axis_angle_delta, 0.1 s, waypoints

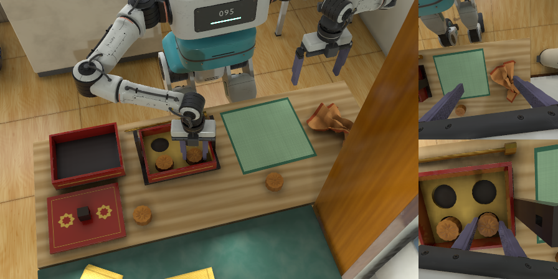R 448 -191 35, 0 0 -100, 29 96 0, 53. L 390 215 228, 0 0 -100, 0 100 0, 128. Base. Camera 1152 -358 1227, -53 16 -84, 28 96 1

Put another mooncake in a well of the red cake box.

right position: 0.0 0.0 -0.1; rotation: 0.23 -0.37 0.90 0.4; gripper: 6.8
left position: 0.0 0.0 0.0
base: 0.0 0.0 0.0
